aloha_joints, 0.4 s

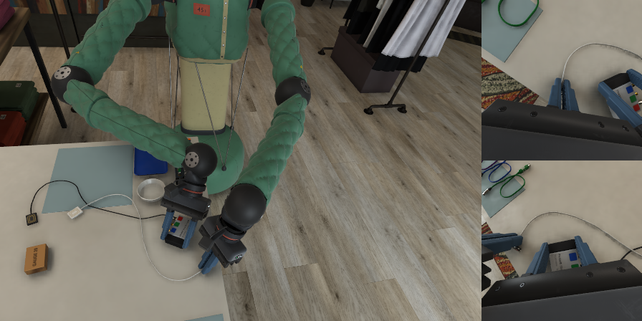R joints 70 26 -74 81 -151 85 -101, 1017 -143 21, 60 -30 -74, -45 -90 0, 50. L joints 72 3 -57 40 67 -73 -33, 1093 -72 15, 21 -38 -90, -88 -47 0, 5. Torso joints 582. Camera 1421 -114 726, -68 18 -71, 13 98 12
[1.263, 0.046, -0.988, 0.702, 1.175, -1.276, -0.573, 0.04, 1.219, 0.457, -1.292, 1.414, -2.628, 1.477, -1.766, 0.45, 0.582]

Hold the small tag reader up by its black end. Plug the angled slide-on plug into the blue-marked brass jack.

[1.265, 0.047, -0.987, 0.708, 1.175, -1.280, -0.568, 0.00, 1.221, 0.460, -1.291, 1.418, -2.624, 1.480, -1.767, 0.36, 0.582]
